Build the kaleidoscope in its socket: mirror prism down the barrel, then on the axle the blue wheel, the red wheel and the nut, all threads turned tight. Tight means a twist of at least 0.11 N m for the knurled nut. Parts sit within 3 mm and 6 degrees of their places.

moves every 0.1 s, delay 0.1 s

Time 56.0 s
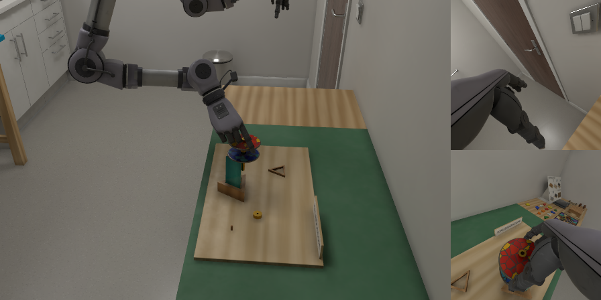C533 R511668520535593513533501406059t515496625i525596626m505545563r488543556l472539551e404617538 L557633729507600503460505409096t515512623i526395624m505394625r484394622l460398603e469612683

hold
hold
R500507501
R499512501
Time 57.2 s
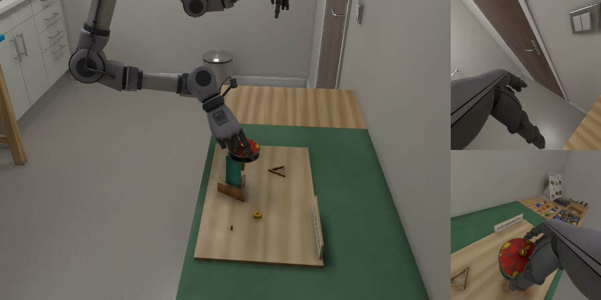C533 R510673520534593514533502406058t515497625i525597627m505545563r488543556l472540551e404617539 L557633729507600502460505409096t515512623i526395624m505394625r484394622l460398603e469612683

R500497500t499500500i500501500
R500496500t499500500
R500494500t500499500i500501500
R500492500
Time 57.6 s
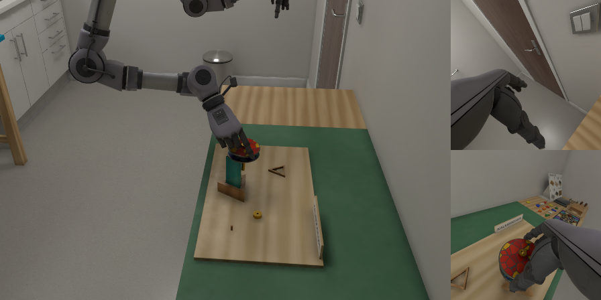C533 R510672520534593514533502406060t513496625i525598627m505545563r488543556l472540551e404617539 L557633729507600503460505409096t515512623i526395624m505394625r484394622l460398603e469612683

R500485499499498501500t501498500i501504499
R501479497499495501500t501494499i501504499m500499503r500499503l500499502
R503480492498491501500i500504499m500499507r500498506l500499504
R505486489496487502500t500495499i500503499m500498507r500498506l500499504
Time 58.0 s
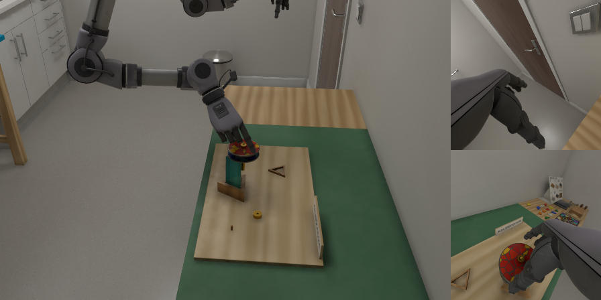C533 R510666520533593514536501407065t514493624i525601626m505544564r488542556l472540551e403616537 L557633729507600503460505409096t515512623i526395624m505394625r484394622l460398603e469612683

R505492489496486502500t500497499m500500506r500499506l500499505
R505495490497487502500m500500505l500499504
R503498493498490501500t501500500i500502499m500501503r500500503l500499503
R502499495498494501500l500499502
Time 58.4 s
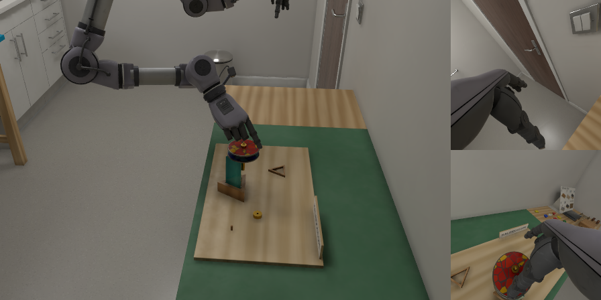C533 R512662516528595515552498415070t514488623i526603625m505543572r489540564l473538558e403612525 L557633729507600502460505409096t515512623i526395624m505394625r484394622l460398603e469612683

Rm500500501
R500500499500499500500
hold
hold
